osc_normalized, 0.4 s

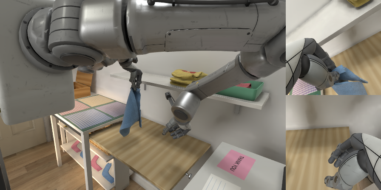R 493 -198 930, -8 62 -78, 95 -20 -25, 30, tips 15 28 134, 25 74 135, 6 74 135, -11 74 131. L 522 52 1077, -3 0 -100, -98 -17 3, 0, tips 19 -49 131, 19 -64 136, 6 -62 135, -11 -56 131. Base. Camera -69 -563 1299, 70 66 -29, 69 -72 2

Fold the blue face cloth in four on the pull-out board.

[0.000, 0.000, 0.000, 0.000, 0.000, 0.000, 0.43, 0.000, 0.000, 0.000, 0.000, 0.000, 0.000, 0.000, 0.000, 0.000, 0.000, 0.000, 0.000, 0.000, 0.000, 0.000, 0.000, 0.000, 0.000, 0.99, 0.000, 0.000, 0.000, 0.000, 0.000, 0.000, 0.000, 0.000, 0.000, 0.000, 0.000, 0.000, 0.000, 0.000, 0.000]
